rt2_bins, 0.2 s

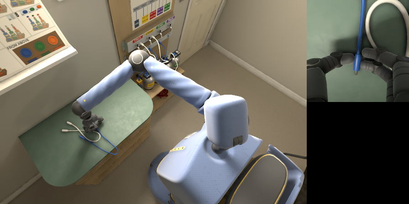R 704 302 803, 0 0 -100, 1 100 0, 13, tips 0 -18 159, 15 17 160, -15 16 160. Base. Camera 146 279 1950, 33 -35 -88, -67 -74 5

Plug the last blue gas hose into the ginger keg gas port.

0 128 128 128 128 128 128 232 128 124 128 128 127 128 128 132 128 128 128 128
